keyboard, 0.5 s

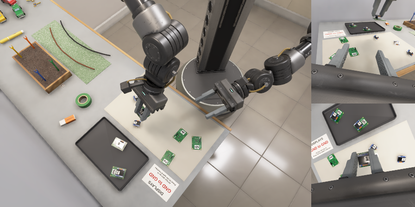R -75 605 268, -35 89 -28, -59 2 81, 26. L 142 641 303, -90 21 -39, -37 12 92, 63. Camera 1556, -4 89 45, 100 4 0

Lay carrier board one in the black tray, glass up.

R> a103 f39 s12 k1 q8 j4 x26
